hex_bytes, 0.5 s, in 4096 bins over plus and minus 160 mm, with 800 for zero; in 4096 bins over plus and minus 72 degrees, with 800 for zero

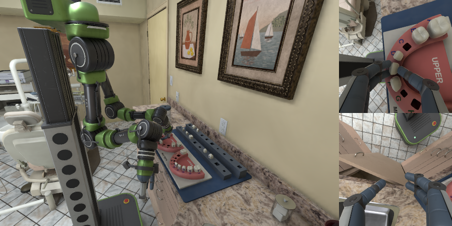R -79 503 446, 0 100 0, 12 0 99, 41, tips 0 -29 146, 12 28 146, -12 28 147. L -55 570 941, -31 88 37, 95 26 18, 11, tips 0 12 142, 12 -16 146, -12 -17 146. Base. Camera 634, 0 37 93, 100 -1 0

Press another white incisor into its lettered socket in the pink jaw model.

7FC7FE803800800800AD78008008008008008008008008009358956417E17BA7E7B4B8008D182080077E80C800778803800800800
